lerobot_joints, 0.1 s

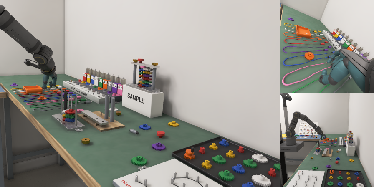R joints 5 20 7 112 59 36 -76, 491 129 75, -12 24 -96, 80 59 5, 15, tips 14 20 90, 14 59 92, 6 36 62. Torso joints 521. Base. Camera 125 -1029 333, 61 76 -22, 78 -62 7
{"j1.pos": 4.8, "j2.pos": 19.7, "j3.pos": 7.2, "j4.pos": 111.8, "j5.pos": 59.0, "j6.pos": 35.9, "j7.pos": -76.0, "grip.pos": 18, "thumb_x.pos": 13.8, "thumb_y.pos": 20.5, "thumb_z.pos": 90.0, "index_x.pos": 14.3, "index_y.pos": 58.7, "index_z.pos": 91.9, "middle_x.pos": 5.6, "middle_y.pos": 36.5, "middle_z.pos": 61.8, "t1.pos": 521.5, "forward.pos": 0.0, "left.pos": 0.0, "turn_left.pos": 0.0}

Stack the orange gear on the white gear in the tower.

{"j1.pos": -1.9, "j2.pos": 28.4, "j3.pos": 8.4, "j4.pos": 105.3, "j5.pos": 59.6, "j6.pos": 35.2, "j7.pos": -79.4, "grip.pos": 18, "thumb_x.pos": 14.4, "thumb_y.pos": 20.4, "thumb_z.pos": 90.0, "index_x.pos": 14.3, "index_y.pos": 58.9, "index_z.pos": 91.9, "middle_x.pos": 5.6, "middle_y.pos": 36.6, "middle_z.pos": 61.7, "t1.pos": 521.0, "forward.pos": 0.0, "left.pos": 0.1, "turn_left.pos": 0.0}
